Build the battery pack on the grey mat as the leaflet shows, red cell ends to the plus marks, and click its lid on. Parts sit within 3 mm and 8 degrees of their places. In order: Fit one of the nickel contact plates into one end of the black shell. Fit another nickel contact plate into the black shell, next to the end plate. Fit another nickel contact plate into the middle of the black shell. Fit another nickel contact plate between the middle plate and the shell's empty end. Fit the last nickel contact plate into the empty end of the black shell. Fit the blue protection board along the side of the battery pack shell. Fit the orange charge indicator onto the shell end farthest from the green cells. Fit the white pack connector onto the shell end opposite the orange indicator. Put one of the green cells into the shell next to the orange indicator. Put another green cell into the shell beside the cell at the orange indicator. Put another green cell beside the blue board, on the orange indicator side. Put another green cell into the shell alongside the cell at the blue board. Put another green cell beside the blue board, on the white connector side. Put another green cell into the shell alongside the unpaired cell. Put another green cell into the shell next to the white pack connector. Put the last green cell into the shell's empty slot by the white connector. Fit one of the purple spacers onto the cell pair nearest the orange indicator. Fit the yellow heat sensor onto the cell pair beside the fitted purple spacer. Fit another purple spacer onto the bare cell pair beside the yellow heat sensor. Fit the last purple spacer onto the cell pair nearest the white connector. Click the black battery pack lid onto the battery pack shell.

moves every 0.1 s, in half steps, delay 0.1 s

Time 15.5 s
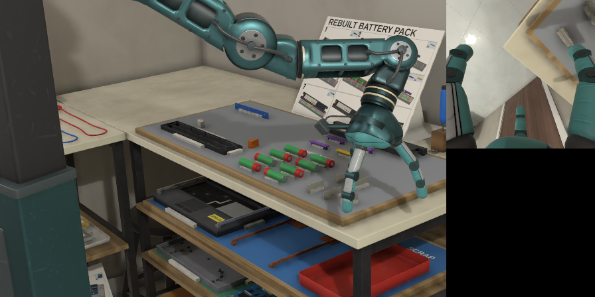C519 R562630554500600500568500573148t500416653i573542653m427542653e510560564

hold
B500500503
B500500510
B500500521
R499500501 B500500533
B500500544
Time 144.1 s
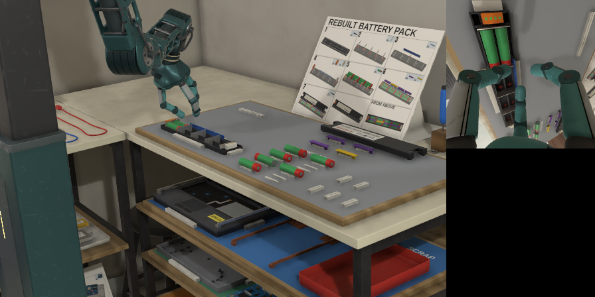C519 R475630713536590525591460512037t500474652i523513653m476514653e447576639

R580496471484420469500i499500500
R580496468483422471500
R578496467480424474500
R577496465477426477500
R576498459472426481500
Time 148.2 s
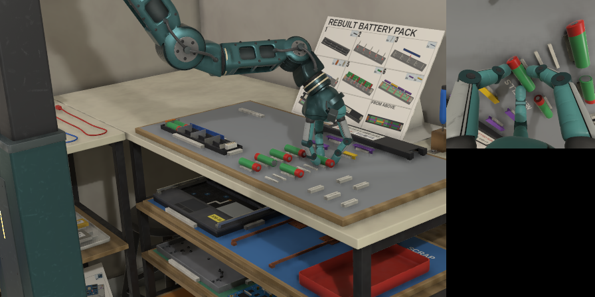C519 R550642638497600498410498543031t500474652i515509654m476514653e475571624

Ri486492494m501499500
hold
hold
R502488504501500498500
R501470505
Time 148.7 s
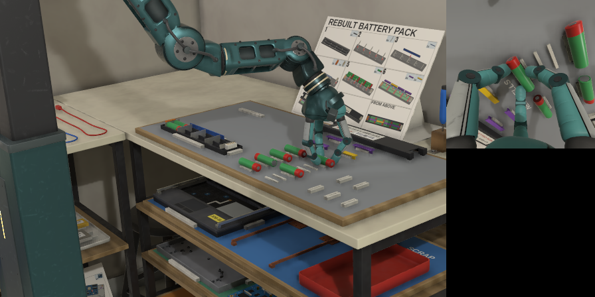C519 R550641638497600498410498543030t500474653i514508655m476514653e475572624

R493448512501502498500
R475438522501504498500
R445448553500510496500
R418466582500514496500
R402482597501514494500
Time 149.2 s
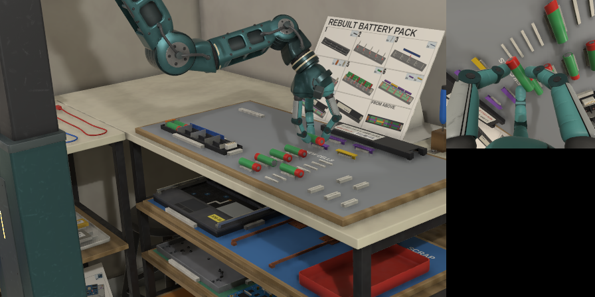C519 R540629648500600499413501549030t500473653i514508655m476514653e466575626

R398488600503510490500
R396494599503508490500
R396496599505506491500
R395498598505502491500
R393502597502498492500
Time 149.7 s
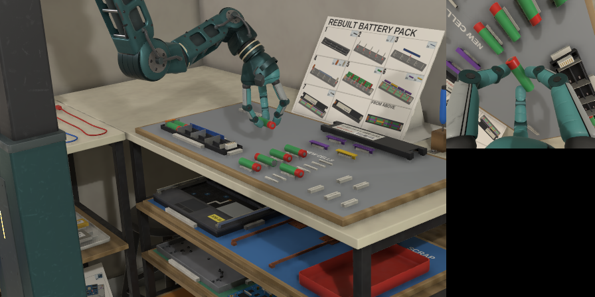C519 R514627673510599502416507554030t500473653i514508655m476514653e452578631

R392504594502494492500
R392506594502492492500
R391508593502490492500
R394512588501488491500
R404518578502488492500
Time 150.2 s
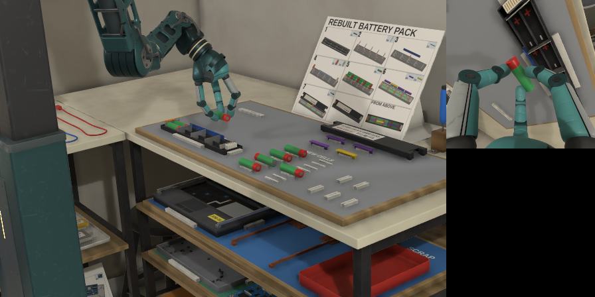C519 R487628697518598504414514548030t500473653i514508655m476514653e444577639

R420522564502490492500
R447526543502492497500
R471530522
R489520507502498501500
R496508502
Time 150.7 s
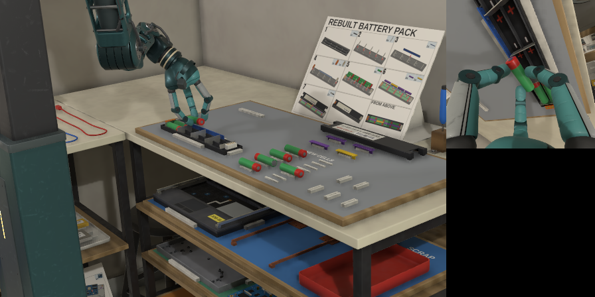C519 R474634707522597506412517543030t500473653i514508655m476514653e440574645

hold
hold
R501502498
R501504498
R500506500
R500506500
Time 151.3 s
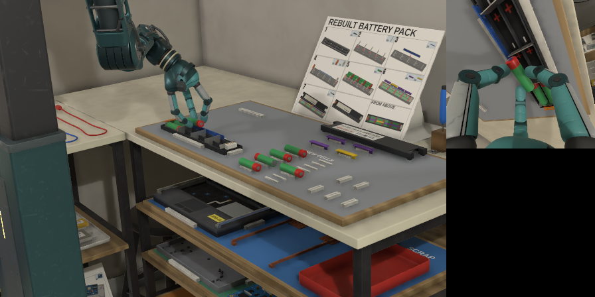C519 R474635707522597507411517543030t500473653i514508655m476514653e440574645

R499504502
R499504502
R499504502
R500506500503498502500
R501506498507498504500
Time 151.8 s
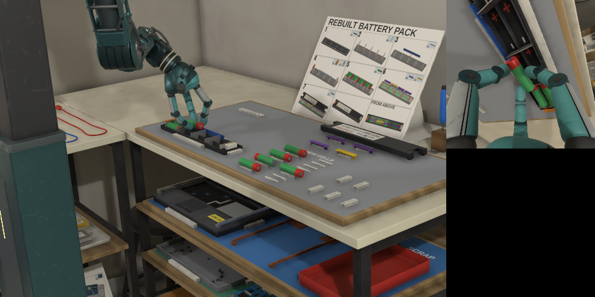C519 R474637707522597507411517543030t500473653i514508655m476514653e440575645

R503506495510500506500
R502504497
R501502498503500502500
hold
hold
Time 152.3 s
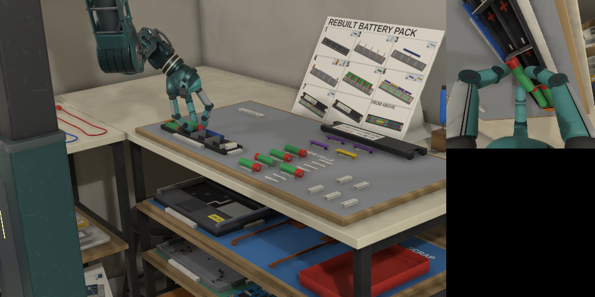C519 R474638707518598512411511543030t500473653i514508655m476514653e440576642

Ri492495496
Rt500501500i498499499m501500500
Rt500499500i501500500m499500500
Rt500498500i501500500m498501500
Rt500497500i501501499m497502500
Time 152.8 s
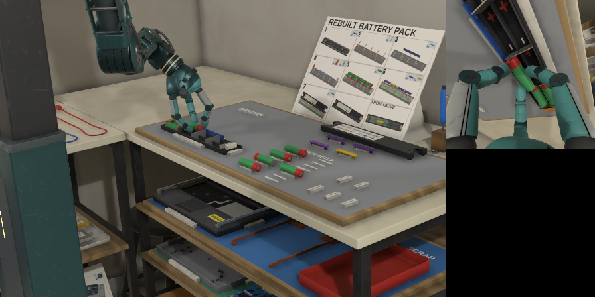C519 R474638707518598512411511543032t500473653i516509655m476514653e440576642

Rt500497500
Rt500499500
Rt500502500i501501500m498501500
Rt500503500
Rm499500500
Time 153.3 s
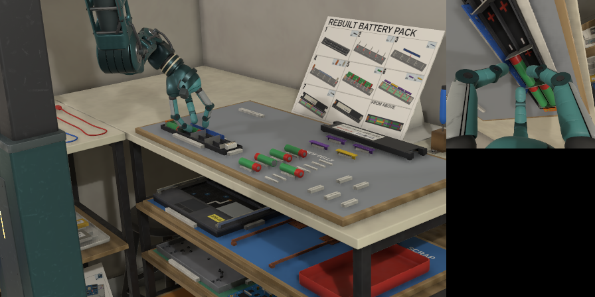C519 R474638707518598512411511543036t500472653i517510654m473516653e440576642

hold
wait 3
R500480500
R503460495
R517454471498500503500i502501499m502499500
R534462439494500506500t500501500i506503499m503498500
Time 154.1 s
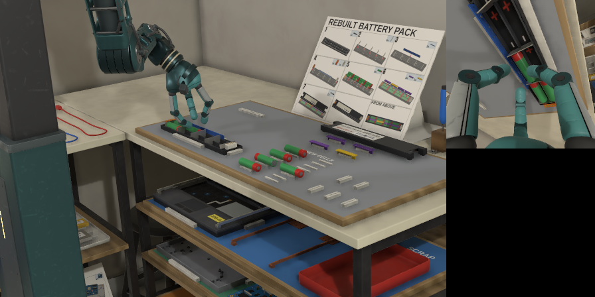C519 R475633706518598512411511543036t500473653i517510654m473516653e440577640

R552470410492498509500i506504499m504498500
R563480391494498510500m503498500
R567488381494498510500i502501499
R566494379492500509500
R563498379491500511500
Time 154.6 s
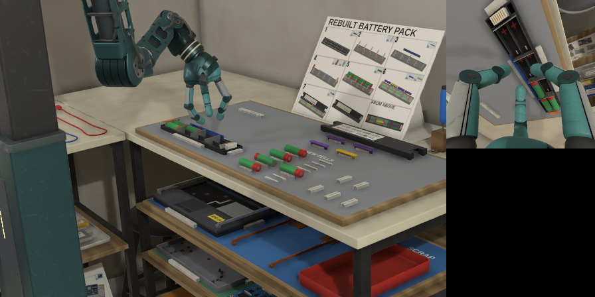C519 R489627680509599507409505542036t500474653i523513653m477513653e442581622

R561504378491502511500
R560508380492502509500
R559512382492502509500
R552518394493502508500
R541524413494502506500
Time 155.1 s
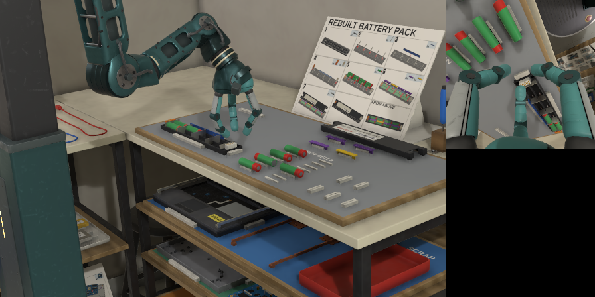C519 R504628649499600501410499543036t500474653i523513652m477513653e440582613

R527530444
R515532472
R506522490
R502510497498500499500
hold
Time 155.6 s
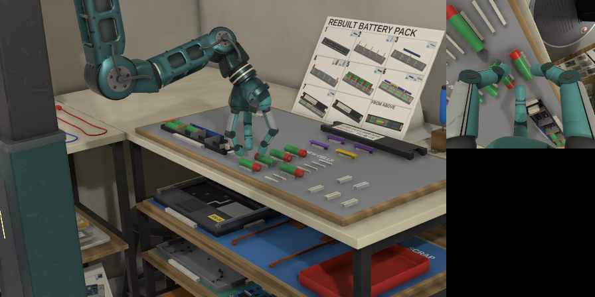C519 R509635638497600499410498543036t500474653i523513652m477513653e439582612

hold
R500508500
R498516499
R498522499
R500524500
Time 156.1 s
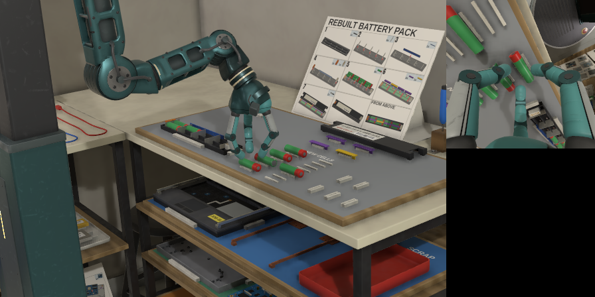C519 R509637638497600498410498543036t500474653i523513652m477513653e439582612

R500524500
R500520500
R500514500
R500508500
hold
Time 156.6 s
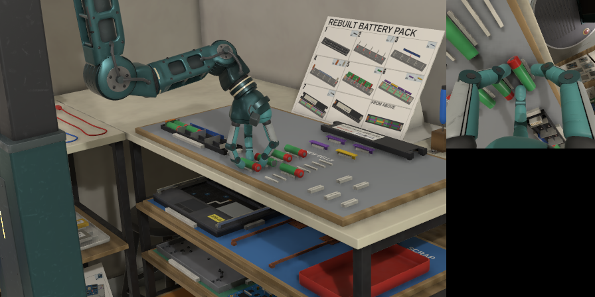C519 R509642638497600498410498543036t500474653i523513652m477513653e439582612

hold
hold
Ri492495501
hold
Ri491495500
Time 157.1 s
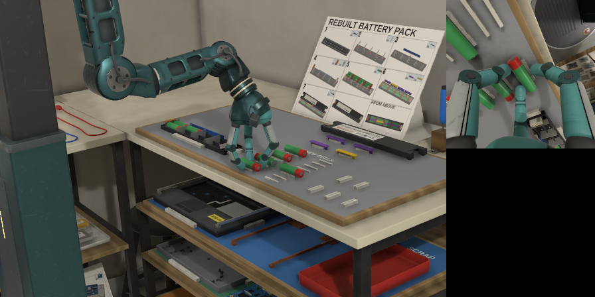C519 R509642638497600498410498543034t500474653i520511653m477513653e439582612

Ri488493498
Ri488493497
Ri487492496
Rm501500499
Rm502500499
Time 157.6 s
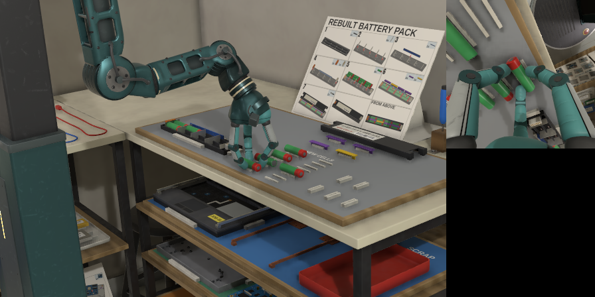C519 R508642638497600498410498543030t500474653i515508655m476514653e439582612

hold
hold
R503490502
R502472504
R497450510
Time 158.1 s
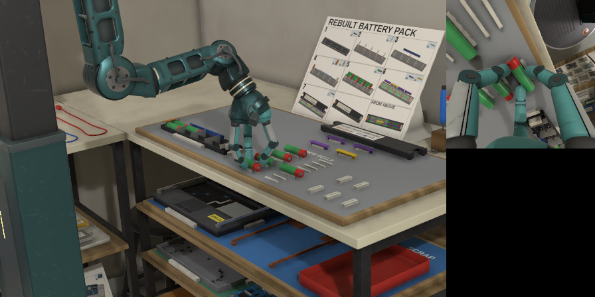C519 R509640638497600498410498543030t500473653i514508655m477514653e439582612

R487440522499500497500
R469448551501500494500
R455464583502500492500
R444478602503500490500
R439486610504500489500
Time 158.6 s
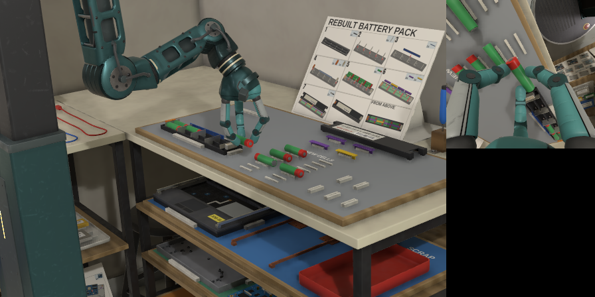C519 R502628651502600499410502543030t500473653i514508655m477514653e439582613

R435494613505500487500
R435496613507498488500
R430500612507498488500
R430504609506500490500
R430510609504500489500
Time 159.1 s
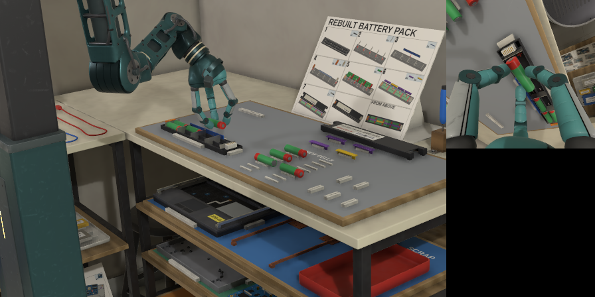C519 R485627679514599504410511543030t500473653i514508655m477514653e440581625

R434514603504500489500
R440518588506500490500
R452522569505500491500
R470526543
R486528520503498499500
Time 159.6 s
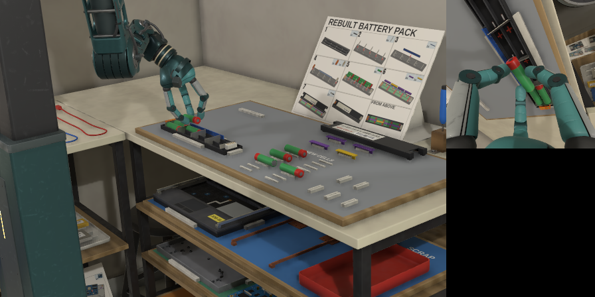C519 R471631702524597507412519544030t500473653i514508655m477514653e438577640

R495520504
hold
hold
hold
R500502500
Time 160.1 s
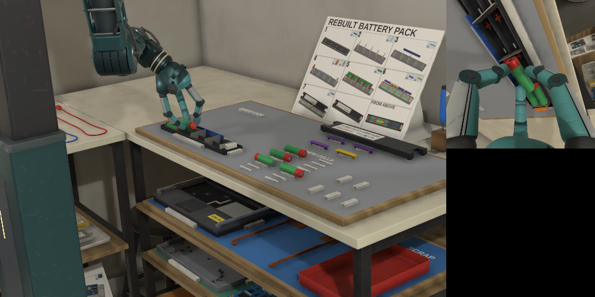C519 R469635703524597508412518543030t500473653i514508655m477514653e437577640

R500504500498500499500
R500504500
R499504502
R499504502
R499504502
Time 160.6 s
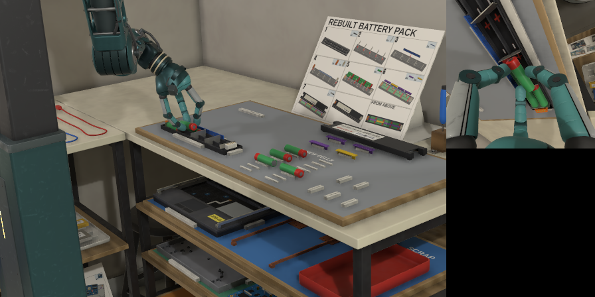C519 R469636704525597508412519543030t500473653i514508655m477514653e437576641

R499504502502500501500
R500506500503500502500
R502508497507500504500
R502508497509500508500
R502504497
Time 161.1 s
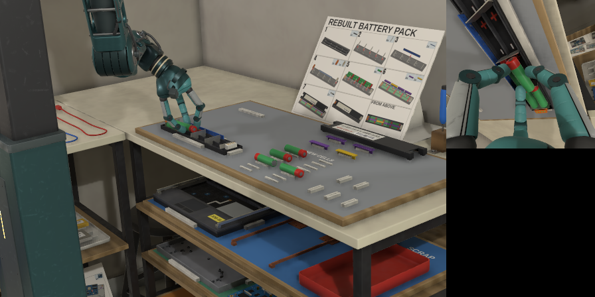C519 R469638704521597512411514544030t500473653i514508655m477514653e438577639

R501500498503500502500
hold
hold
Ri492495497
Ri497498499m501500500
